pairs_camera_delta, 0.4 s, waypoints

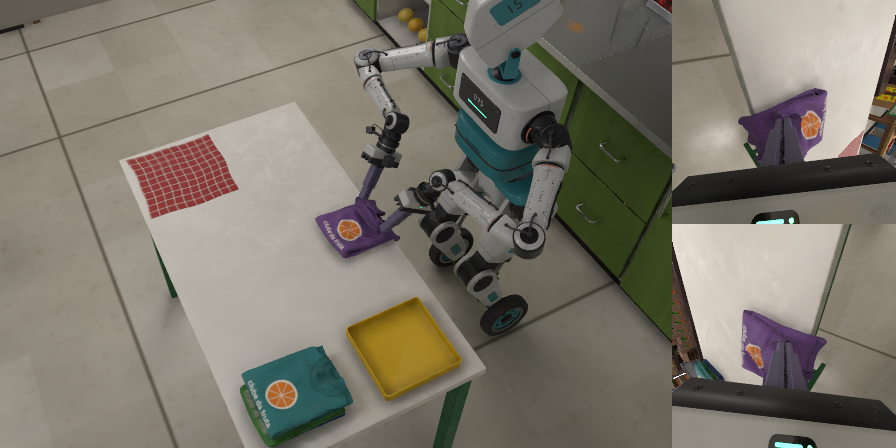R 91 -92 2286, -38 86 32, 74 8 67, 2. L 153 12 2199, -60 54 59, -73 -8 -67, 3. Base. Camera 2557, -1 -64 -77

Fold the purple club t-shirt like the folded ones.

R: position x=+11 y=+8 z=+17 rotation rx=-2.6 ry=-3.6 rz=+2.7 grip=-2 | L: position x=+12 y=+7 z=+17 rotation rx=-2.5 ry=-3.3 rz=+2.9 grip=-3 | base forward=+0 left=+0 turn_left=+0.0
